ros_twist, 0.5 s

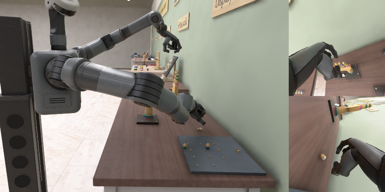R 724 -100 795, 70 -12 -70, 34 92 18, 15, tips 18 25 107, 26 68 109, 6 44 74, -13 40 66. L 658 195 1123, 0 0 -100, -100 -3 0, 14, tips 17 -25 107, 26 -68 110, 6 -44 75, -13 -40 67. Base. Camera 130 -974 1156, 29 93 -23, 96 -29 3

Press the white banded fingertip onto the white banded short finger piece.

right_twist: {linear: {x: 0.000, y: -0.001, z: -0.038}, angular: {x: 0.00, y: -0.06, z: 0.11}}
right_gripper: {position: 0.015}
right_thumb: {thumb_x: 0.000, thumb_y: 0.000, thumb_z: 0.000}
right_index: {index_x: 0.000, index_y: 0.000, index_z: 0.000}
right_middle: {middle_x: 0.000, middle_y: 0.000, middle_z: 0.000}
right_ring: {ring_x: 0.000, ring_y: 0.000, ring_z: 0.000}
left_twist: {linear: {x: 0.000, y: 0.000, z: 0.000}, angular: {x: 0.00, y: 0.00, z: 0.00}}
left_gripper: {position: 0.014}
left_thumb: {thumb_x: 0.000, thumb_y: 0.000, thumb_z: 0.000}
left_index: {index_x: 0.000, index_y: 0.000, index_z: 0.000}
left_middle: {middle_x: 0.000, middle_y: 0.000, middle_z: 0.000}
left_ring: {ring_x: 0.000, ring_y: 0.000, ring_z: 0.000}
cmd_vel: {linear: {x: 0.000, y: 0.000}, angular: {z: 0.000}}
